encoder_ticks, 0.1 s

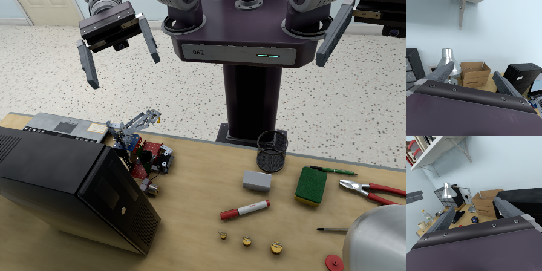R joints 26 7 142 109 67 36, 470 -136 415, 80 58 -17, 56 -82 -12, 110. L joints 39 0 133 103 60 41, 487 249 463, 91 -35 -20, -37 -92 -9, 110. Torso joints 672. Camera 800 149 687, -57 -27 -77, -27 95 -13
2347,2123,3668,3291,2813,2463,110,2492,2053,3561,3215,2733,2519,110,672

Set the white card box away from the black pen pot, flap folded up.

2346,2124,3667,3292,2813,2462,110,2492,2055,3560,3216,2733,2518,110,672
